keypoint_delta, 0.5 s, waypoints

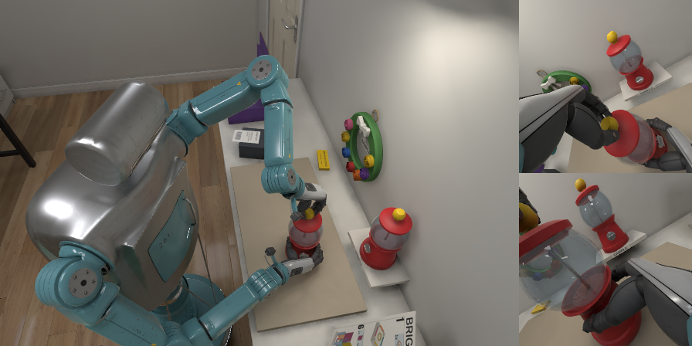R 146 969 553, 17 31 94, 97 13 -22, 81, tips 16 0 125, 21 93 126, 5 99 126. L 148 803 560, 0 100 0, -87 0 -48, 23, tips 16 -26 124, 21 -64 125, 4 -64 125. Base. Camera 1051, 0 75 67, 100 0 0

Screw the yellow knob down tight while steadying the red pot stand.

R501501500513501497485498503t501524500i499487501m500489501 L497501501513500537485500465t502466486i499522491m501512495 B500500500
